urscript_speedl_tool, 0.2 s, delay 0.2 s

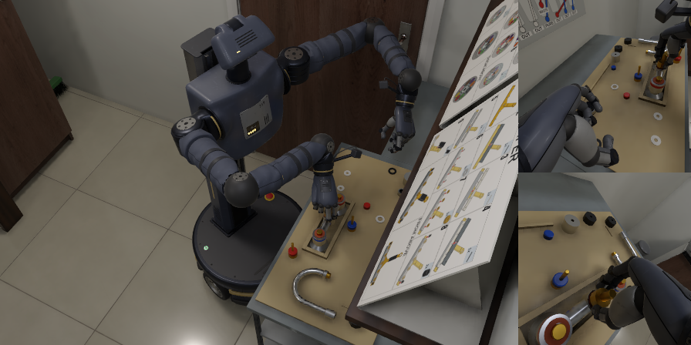R 121 1465 1022, 0 100 1, 4 1 -100, 24, tips 16 26 124, 24 64 126, 6 65 125, -10 43 56, -22 42 51. L 317 1416 1244, -48 87 -13, -26 0 96, 25, tips 16 -19 106, 16 -75 108, 6 -43 74, -10 -40 66, -21 -39 59. Base. Camera 1556, -5 77 63, 100 7 0

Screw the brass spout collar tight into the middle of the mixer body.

speedl(in_tool([-0.003, 0.000, -0.004, 0.00, 0.01, 1.29]), a=5) # right
rq_move(232) # right
set_thumb([-0.006, -0.050, 0.015]) # right
set_index([0.007, 0.030, 0.011]) # right
set_middle([0.001, 0.023, 0.009]) # right
set_ring([0.000, 0.000, 0.000]) # right
set_little([0.000, 0.000, 0.000]) # right
speedl(in_tool([0.000, 0.000, 0.000, 0.00, 0.00, 0.00]), a=5) # left
rq_move(188) # left
set_thumb([0.000, 0.000, 0.000]) # left
set_index([0.000, 0.000, 0.000]) # left
set_middle([0.000, 0.000, 0.000]) # left
set_ring([0.000, 0.000, 0.000]) # left
set_little([0.000, 0.000, 0.000]) # left
set_base([0.000, 0.000, 0.00])
